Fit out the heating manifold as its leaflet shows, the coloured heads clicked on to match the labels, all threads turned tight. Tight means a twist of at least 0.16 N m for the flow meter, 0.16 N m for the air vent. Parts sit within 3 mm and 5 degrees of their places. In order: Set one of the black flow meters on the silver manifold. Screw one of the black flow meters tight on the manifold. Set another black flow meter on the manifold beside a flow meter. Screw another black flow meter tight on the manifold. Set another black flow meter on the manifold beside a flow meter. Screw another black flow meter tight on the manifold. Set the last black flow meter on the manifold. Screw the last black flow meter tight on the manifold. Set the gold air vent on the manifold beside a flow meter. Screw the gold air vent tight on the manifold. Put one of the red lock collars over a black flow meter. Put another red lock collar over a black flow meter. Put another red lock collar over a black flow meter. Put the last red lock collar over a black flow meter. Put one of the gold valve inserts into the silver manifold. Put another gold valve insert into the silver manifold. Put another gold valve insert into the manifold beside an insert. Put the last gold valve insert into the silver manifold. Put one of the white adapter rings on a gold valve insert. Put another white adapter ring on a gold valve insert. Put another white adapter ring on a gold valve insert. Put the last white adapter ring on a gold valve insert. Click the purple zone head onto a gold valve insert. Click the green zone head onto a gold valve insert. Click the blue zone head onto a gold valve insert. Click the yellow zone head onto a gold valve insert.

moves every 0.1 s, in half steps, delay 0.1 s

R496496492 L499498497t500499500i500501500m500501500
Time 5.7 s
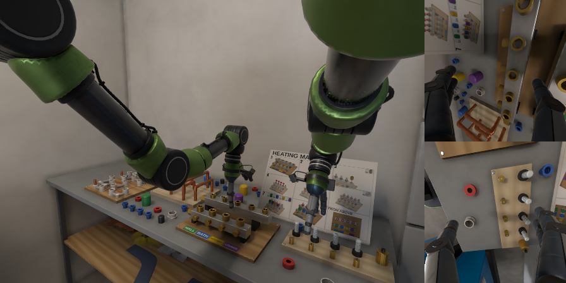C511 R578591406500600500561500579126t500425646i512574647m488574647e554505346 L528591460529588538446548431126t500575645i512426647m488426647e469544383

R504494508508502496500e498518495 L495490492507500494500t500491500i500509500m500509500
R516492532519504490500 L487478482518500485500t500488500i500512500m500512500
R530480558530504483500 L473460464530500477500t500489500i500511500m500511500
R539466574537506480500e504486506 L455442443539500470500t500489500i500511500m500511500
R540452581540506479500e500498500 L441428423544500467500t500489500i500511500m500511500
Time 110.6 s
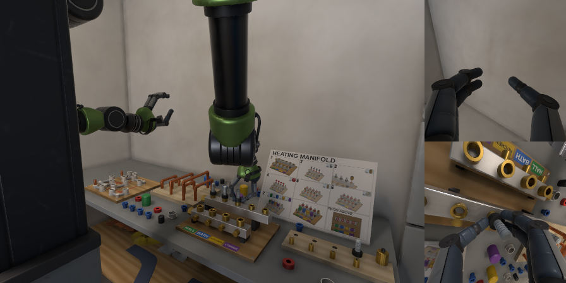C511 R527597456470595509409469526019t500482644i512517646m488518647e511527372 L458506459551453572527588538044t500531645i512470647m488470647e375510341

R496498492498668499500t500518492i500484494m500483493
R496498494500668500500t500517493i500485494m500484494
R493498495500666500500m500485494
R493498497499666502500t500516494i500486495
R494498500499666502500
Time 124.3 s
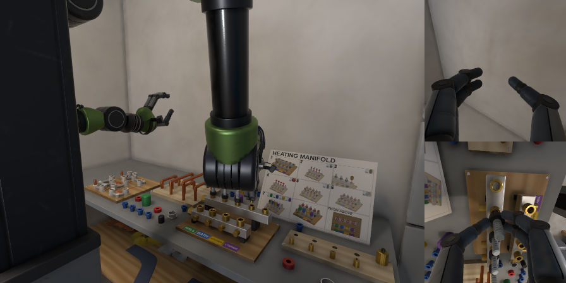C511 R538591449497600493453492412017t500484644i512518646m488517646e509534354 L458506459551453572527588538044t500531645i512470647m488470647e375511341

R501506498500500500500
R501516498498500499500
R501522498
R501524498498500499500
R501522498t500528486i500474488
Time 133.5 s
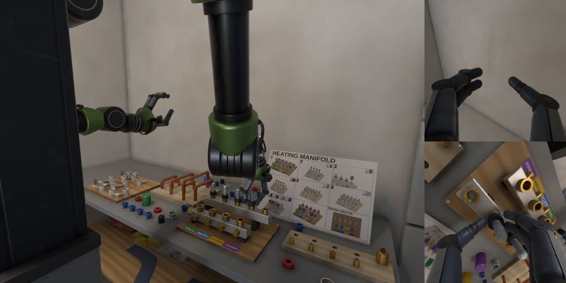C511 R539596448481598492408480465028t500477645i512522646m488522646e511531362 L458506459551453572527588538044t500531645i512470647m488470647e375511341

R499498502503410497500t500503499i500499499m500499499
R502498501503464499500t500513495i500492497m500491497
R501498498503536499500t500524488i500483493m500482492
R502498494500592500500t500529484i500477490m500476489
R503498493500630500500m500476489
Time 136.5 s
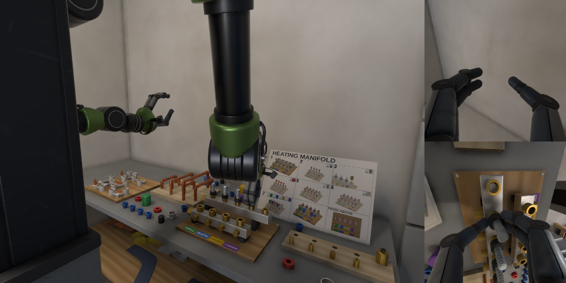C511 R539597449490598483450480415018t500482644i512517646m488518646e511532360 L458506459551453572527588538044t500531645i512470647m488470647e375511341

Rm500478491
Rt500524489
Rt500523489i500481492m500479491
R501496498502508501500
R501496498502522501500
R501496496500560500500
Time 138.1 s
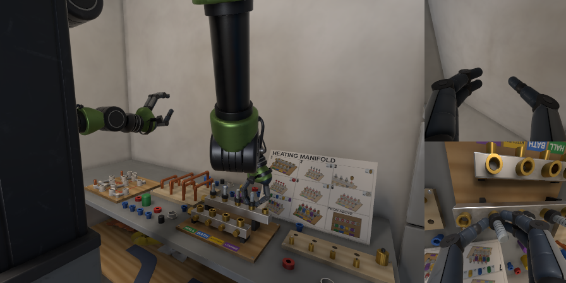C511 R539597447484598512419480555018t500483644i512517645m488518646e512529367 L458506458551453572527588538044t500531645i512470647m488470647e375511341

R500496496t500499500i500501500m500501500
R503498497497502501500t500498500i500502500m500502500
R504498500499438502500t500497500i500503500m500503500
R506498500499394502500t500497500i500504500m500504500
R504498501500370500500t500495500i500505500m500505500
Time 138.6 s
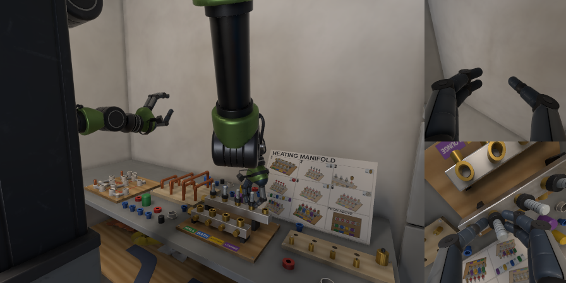C511 R539597447491598516451481585023t500480645i512519646m488520647e513528370 L458506459551453572527588538044t500531645i512470647m488470647e375511341

R502500501500362500500t500496501i500505500
R502498501501360498500t500497501i500503500
R500498500501360498500t500498501
R499498502501360498500t500504500i500496500m500496500
R499498502501360498500t500505500m500495500
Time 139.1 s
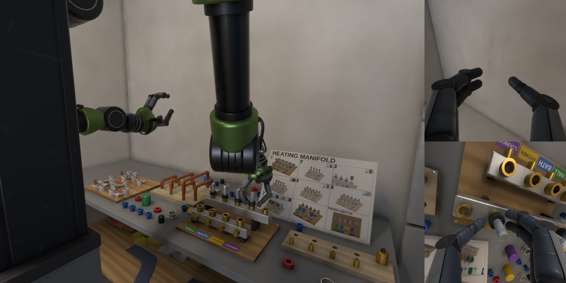C511 R539597448480598502403480510034t500474645i512525646m488525647e512530365 L458506459551453572527588538044t500531645i512470647m488470647e375511341

R499500502503360499500t500505500i500496500m500495500
R499498502503360499500t500505500i500496500m500495500
R499498504503368499500t500501500i500496500m500496500
R499498502503410497500t500503499i500499500m500498499
R500498500503464499500t500515494i500491497m500490496
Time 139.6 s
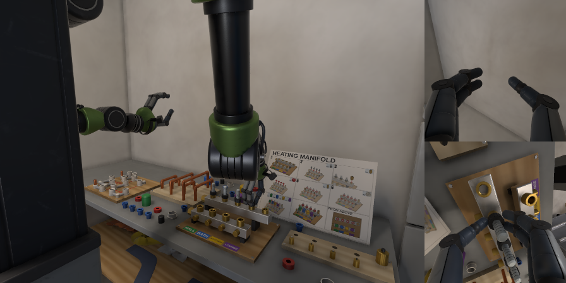C511 R539596448486598485434480428023t500479646i512520646m488519647e511531361 L458506459551453572527588538044t500531645i512470647m488470647e375511341

R503500497503536499500t500525488i500483493m500482492
R504498495500592500500t500527486i500480491m500479491
R503498493500630500500t500525487i500481492m500479491
R503498491500650500500t500526487i500480492m500477491
R502496490501656498500t500527486m500476490
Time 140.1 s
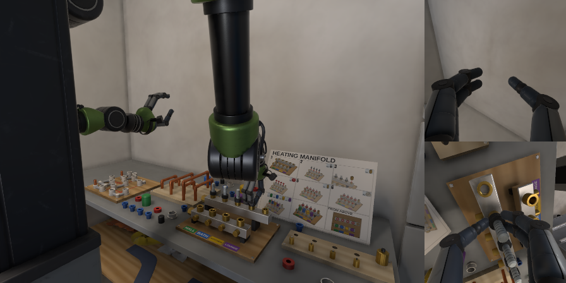C511 R539597448484598488422480440018t500483644i512517645m488518646e511531361 L458506459551453572527588538044t500531645i512470647m488470647e375511341

R502496490499660497500i500479491
R499496491499660497500
R499498491499660497500i500480492
R496496492498660499500t500526487m500477490
R496496492498652499500t500520491i500485494m500482493
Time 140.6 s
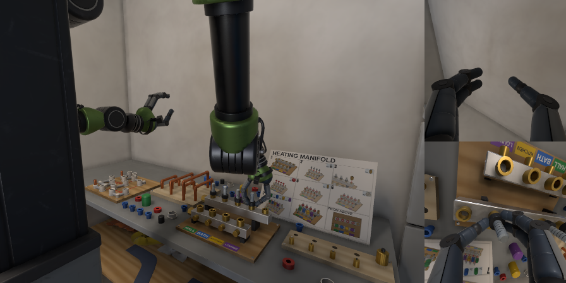C511 R539597447482598508409480538018t500483644i512517645m488518646e512529366 L458506459551453572527588538044t500531645i512470647m488470647e375510341

R498496495496620499500t500507497i500495498m500494498
R500496496t500499500i500501500m500501500
R503496497497500501500t500498500i500502500m500502500
R504498500499438502500t500497500i500503500m500503500
R506498502500392500500t500497500i500503500m500503500
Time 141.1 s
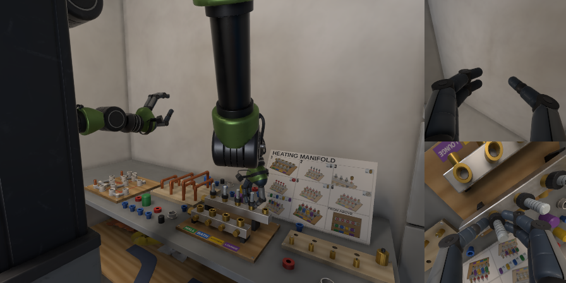C511 R539597447492598517454481587022t500481644i512519646m488520646e513527370 L458506459551453572527588538044t500531645i512470647m488470647e375511341

R504498501500370500500t500497500i500503500m500503500
R504498501501362498500
R504498501501360498500m500502500
R502498501501360498500t500498501i500502500m500502500
R499498502501360498500t500501501i500497501m500496500
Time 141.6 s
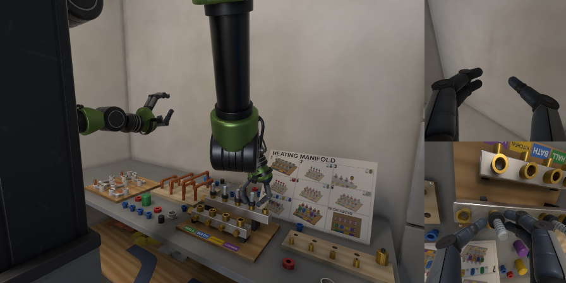C511 R539597448481598505406480528029t500477644i512523646m488523646e512529367 L458506459551453572527588538044t500531645i512470647m488470647e375511341

R499498502501360498500t500502501
R499500502501360498500t500504500
R499498502503360499500t500504500i500495500m500496500
R499498504503368499500t500503499i500497499
R499498502503402499500t500515494i500488496m500489496
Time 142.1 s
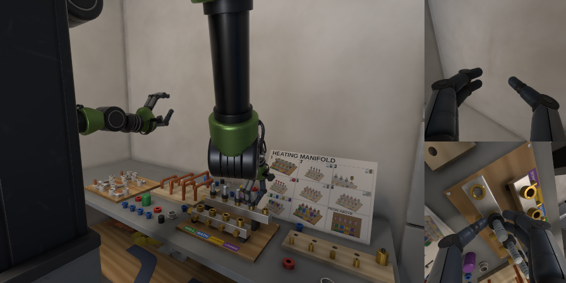C511 R539597448483598489417480448024t500479645i512520647m488520646e511531362 L458506459551453572527588538044t500531645i512470647m488470647e375511341

Rt500525488i500480492m500480492
Rt500528485i500478490m500477490
Rt500527486i500478490m500477490
Rt500526487i500479491
hold
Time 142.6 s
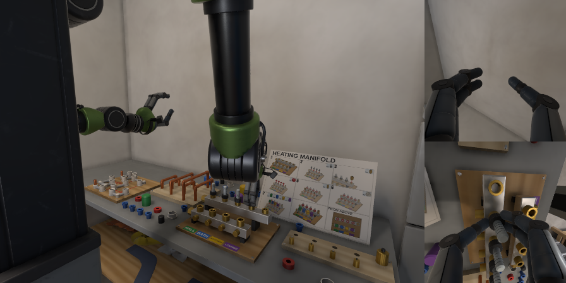C511 R539597449491598483453481414018t500483643i512516646m488518646e512532360 L458506459551453572527588538044t500531645i512470647m488470647e375511341

hold
R501496498502506501500
R501496498502522501500
R501496496500560500500
R502496494500602500500
R503498493500634500500
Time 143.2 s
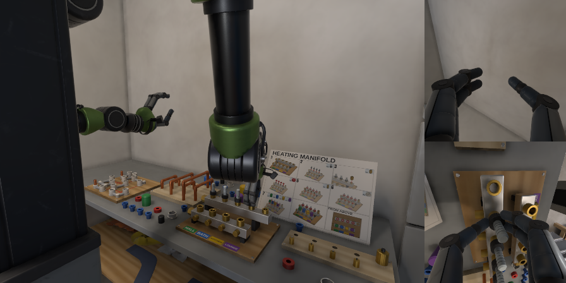C511 R539597448489598484445481419017t500483643i512516646m488518646e511532360 L458506459551453572527588538044t500531645i512470647m488470647e375511341

R503498493501650498500
R503496493499656497500t500525488
R501496492499658497500
R501496492499658497500
R500498494499658497500
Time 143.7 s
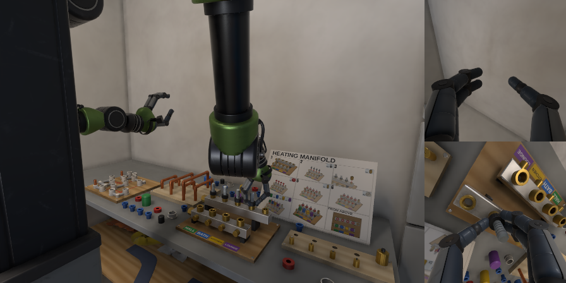C511 R539597448480598498403480487017t500482643i512516646m488518646e511530364 L458506459551453572527588538044t500531645i512470647m488470647e375510341

R498496493498658499500
R498496493498652499500t500519492i500485494m500482493
R500496494498620499500t500507498i500495498m500494498
R501496496t500499500i500501500m500501500
R503498497498500499500t500498500i500502500m500502500
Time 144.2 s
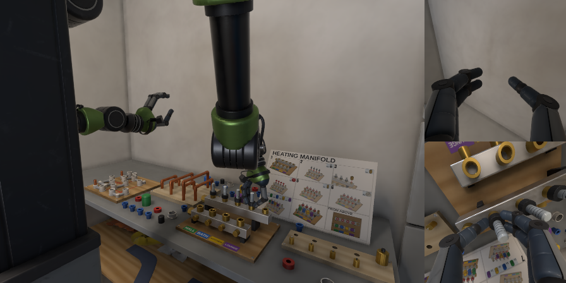C511 R538597447490598516446481582018t500482644i512517646m488518646e513528370 L458506459551453572527588538044t500531645i512470647m488470647e375511341

R506498500500438500500t500497500i500502500m500503500
R506498502500392500500t500496500i500503500m500503500
R506498502500370500500
R504498501500362500500t500499500
R501498503500360500500
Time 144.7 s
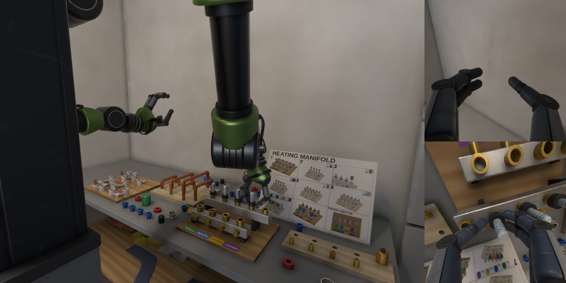C511 R539597448485598512423481561028t500477644i512522646m488523646e513528369 L458506459551453572527588538044t500531645i512470647m488470647e375511341

R501498503501360498500
R499498502501360498500t500501501i500497500m500496500
R499498502501360498500t500502501i500496500m500495500
R499500502503360499500t500502501
R499500502503360499500t500503501i500497500m500496500
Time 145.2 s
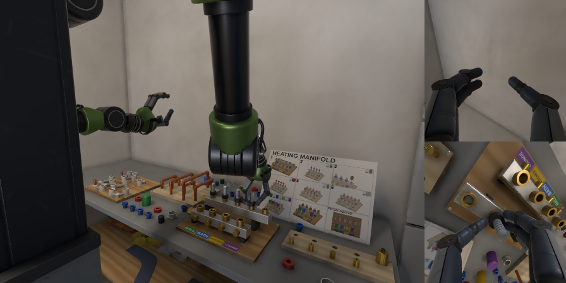C511 R539597448481598496403480483026t500478644i512521646m488522647e511530364 L458506459551453572527588538044t500531645i512470647m488470647e375511341

R499498502503368499500t500505499i500496499m500496499
R499498502503410499500t500517493i500487495m500487495
R502498501503464499500t500527486i500479491m500479491
R503498499503536499500t500522489i500484493m500482492
R504496495502592501500t500515494i500488496m500486495
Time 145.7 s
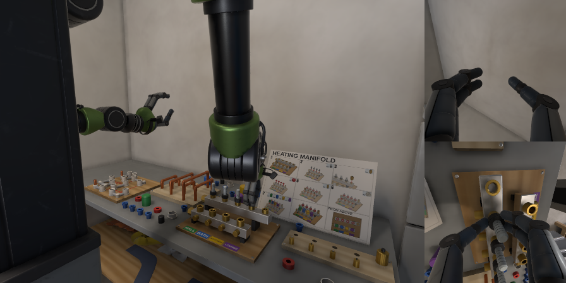C511 R539597448490598483447480417018t500482644i512517646m488518646e511532360 L458506459551453572527588538044t500531645i512470647m488470647e375511341

R505496493500630500500t500516493i500487495m500485494
R505496493501648498500t500516493
R503496493499656497500t500519491i500485494m500483493
R503496493499658497500t500522489i500483493m500480492
R501496492499658497500t500525487i500480492m500478490
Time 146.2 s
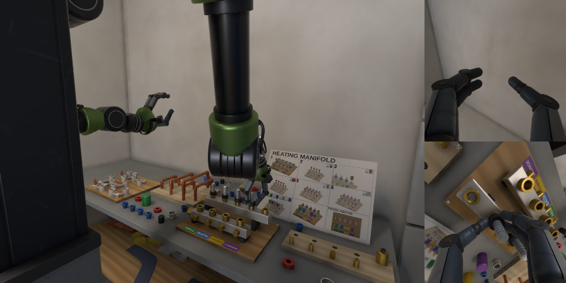C511 R539597448481598495405480477018t500482644i512516645m488518646e511531363 L458506459551453572527588538044t500531645i512470647m488470647e375511341

R501496492499658497500
R498496493499658497500t500526487i500479491m500476490
R498496493499652497500t500520491i500484494m500481493
R500496494498620499500t500507497i500494498m500494498
Rt500499500i500501500m500501500
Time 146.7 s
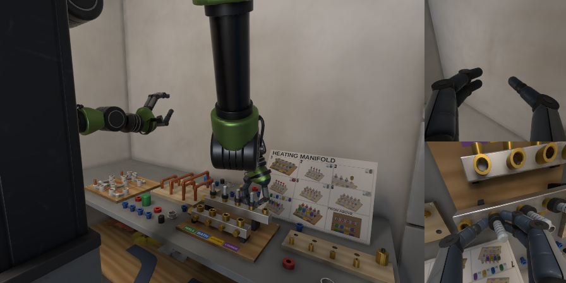C511 R539597447487598514432480571018t500482644i512516645m488518646e513528369 L458506459551453572527588538044t500531645i512470647m488470647e375511341

R503496497498502499500t500498500i500502500m500502500
R506496500500438500500t500497500i500503500m500503500
R506498502500392500500t500496500i500503500m500503500
R506498502500370500500
R504500501500362500500t500499500i500501499
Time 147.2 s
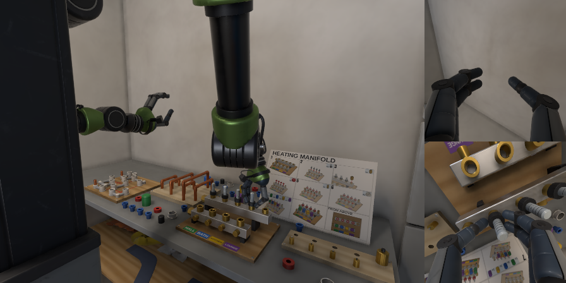C511 R539597448487598514435481573025t500479644i512521646m488521646e513528370 L458506459551453572527588538044t500531645i512470647m488470647e375511341

R504498501501360498500
R501498503501360498500
R499498502501360498500t500500502i500498501m500496500
R499498502501360498500t500501502m500495500
R499500502503360499500t500502501i500497501m500495500
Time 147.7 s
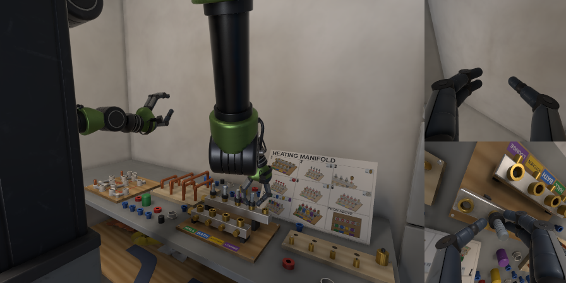C511 R539597448480598500402480501028t500477644i512522645m488523647e512530365 L458506459551453572527588538044t500531645i512470647m488470647e375511341

R499500502503360499500t500504500i500496500
R499498504503368499500t500507497i500495498m500495498
R499498502503402499500t500518492i500487495m500486494
R502498501503442499500t500527486i500479491m500477490
Rt500527486i500479491m500477490
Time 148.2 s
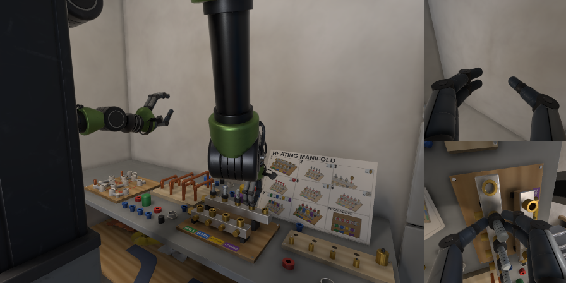C511 R539597448489598483444480419020t500481644i512518646m488518646e511532361 L458506459551453572527588538044t500531645i512470647m488470647e375511341

R503496499t500528486i500477490m500475489
Rt500527486
hold
hold
R503496499500508500500
R503496497500522500500
